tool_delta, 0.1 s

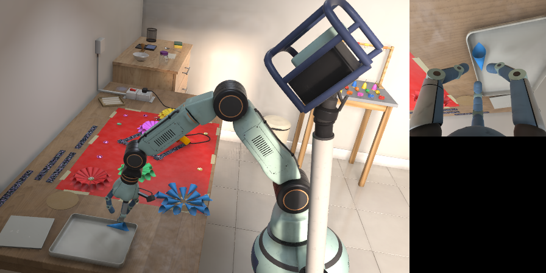R -182 906 1126, -18 98 4, -71 -10 -69, 38, tips 0 -27 147, 23 14 147, -23 14 147. Base. Camera 1722, 6 45 89, 99 -13 0

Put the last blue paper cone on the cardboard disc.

R501512514497498484499t500499500i499500500m500500500
